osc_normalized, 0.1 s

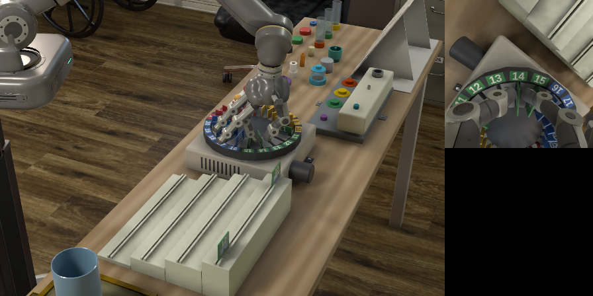R 670 46 138, -8 -3 -100, -96 -25 8, 7, tips 0 -16 175, 30 115 164, 0 14 178, -30 116 164. Base. Camera 678 -1537 1104, -6 84 -54, 100 7 0

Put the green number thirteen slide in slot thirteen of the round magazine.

[0.004, -0.027, 0.049, 0.000, 0.000, -0.021, 0.89, 0.000, -0.008, 0.000, 0.000, 0.008, -0.008, 0.000, 0.000, 0.000, 0.000, 0.000, 0.000, 0.000, 0.000, 0.000]
